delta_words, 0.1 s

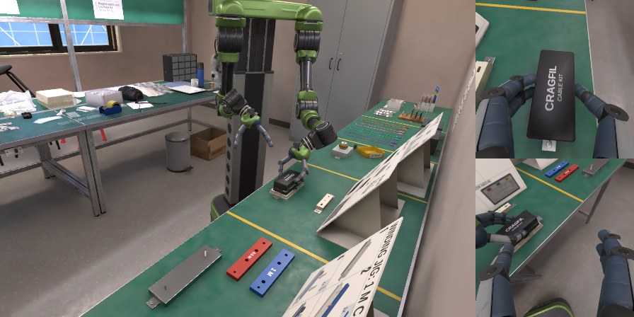R 85 446 1090, 11 65 -75, -99 0 -14, 126, tips 0 -75 146, 12 74 147, -12 74 147. L 230 543 994, -40 70 -58, -80 4 60, 54, tips 0 36 145, 12 -36 147, -12 -35 146. Base. Camera 596, 2 43 90, 100 -5 0

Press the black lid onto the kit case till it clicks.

R right 0 tipaway 0t500500500i500500500m500500500 L right 1 down 4 close 15t500482497i500518496m500518495 B500500500
